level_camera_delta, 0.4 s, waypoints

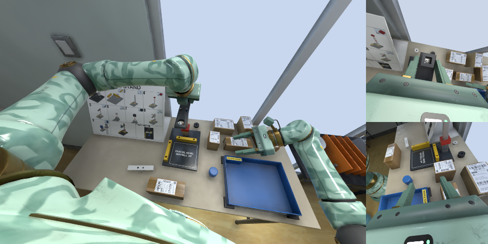R 236 466 268, -81 57 11, 14 1 99, 65. L 13 328 402, 10 84 53, 99 -1 -17, 40. Base. Head 22 49. Camera 592, 0 76 65, 100 0 0

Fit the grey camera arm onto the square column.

R500500500 L501511499500501500461 B500500500 E499499
